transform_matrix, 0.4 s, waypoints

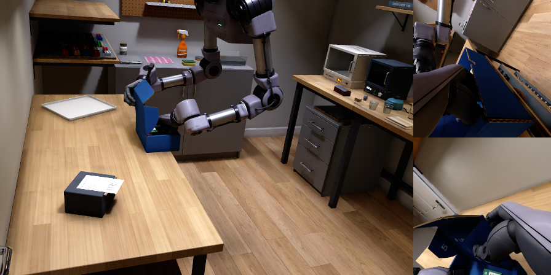R 357 -58 972, -12 92 -37, 99 11 -5, 23, tips 15 29 124, 22 68 125, 5 67 125, -11 40 62, -27 38 56. L 279 51 839, 41 -8 -91, 5 100 -7, 20, tips 15 -29 124, 22 -65 125, 5 -64 125, -11 -40 66, -27 -38 59. Base. Camera 652 1407 1485, -36 -84 -40, -93 34 11
right matrix: 0.002 0.992 -0.124 0.357 0.370 0.114 0.922 -0.058 0.929 -0.048 -0.367 0.972; gripper: 0.023; thumb: 0.015 0.029 0.124; index: 0.022 0.068 0.125; middle: 0.005 0.067 0.125; ring: -0.011 0.040 0.062; little: -0.027 0.038 0.056
left matrix: -0.911 0.049 0.409 0.279 0.017 0.996 -0.083 0.051 -0.411 -0.069 -0.909 0.839; gripper: 0.020; thumb: 0.015 -0.029 0.124; index: 0.022 -0.065 0.125; middle: 0.005 -0.064 0.125; ring: -0.011 -0.040 0.066; little: -0.027 -0.038 0.059
base: 0.000 0.000 0.000

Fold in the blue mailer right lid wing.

right matrix: 0.009 0.995 -0.101 0.355 0.374 0.090 0.923 -0.058 0.927 -0.046 -0.371 0.970; gripper: 0.007; thumb: 0.015 0.039 0.121; index: 0.022 0.061 0.124; middle: 0.005 0.061 0.123
left matrix: -0.913 0.048 0.406 0.277 0.019 0.997 -0.074 0.050 -0.408 -0.060 -0.911 0.831; gripper: 0.026; thumb: 0.017 -0.029 0.124; index: 0.023 -0.075 0.127; middle: 0.005 -0.065 0.125; ring: -0.011 -0.040 0.067
